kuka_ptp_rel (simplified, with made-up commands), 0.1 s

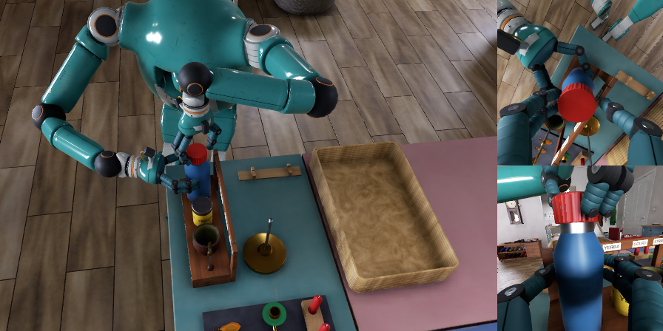R joints 70 42 -45 102 132 -35 17, 462 109 149, -9 100 -1, 100 9 1, 61, tips 0 -40 145, 12 38 146, -12 37 146. L joints 121 62 -61 109 -73 104 -146, 457 118 233, 1 0 -100, -72 69 -1, 57, tips 0 37 145, 12 -37 147, -12 -37 147. Torso joints 354. Base. Camera 1151 300 1069, -63 -4 -78, -15 99 6

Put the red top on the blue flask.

R: PTP_REL {A1 -0.09, A2 -0.05, A3 0.02, A4 -0.07, A5 0.03, A6 -0.06, A7 -0.10}
R: GRIP(45.8)
L: PTP_REL {A1 1.03, A2 0.33, A3 -1.61, A4 -0.07, A5 0.63, A6 -1.02, A7 11.01}
L: GRIP(58.7)
L: SET_middle({middle_x 0.0, middle_y 1.0, middle_z 0.0})
